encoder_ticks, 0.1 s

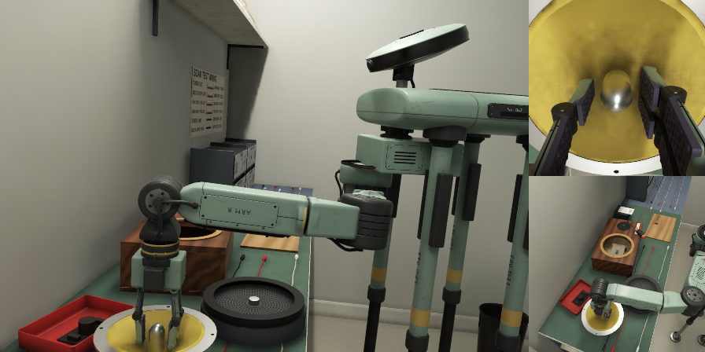R joints -77 96 86 79 85 94 93, 703 360 55, 1 0 -100, -100 10 -1, 44. Torso joints 612. Base. Camera 618 1108 462, -11 -98 -15, -99 10 7
1174,3137,3030,2945,3014,3122,3109,44,612,0,0,2048

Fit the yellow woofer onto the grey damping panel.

1174,3137,3030,2946,3014,3122,3109,18,612,0,0,2048
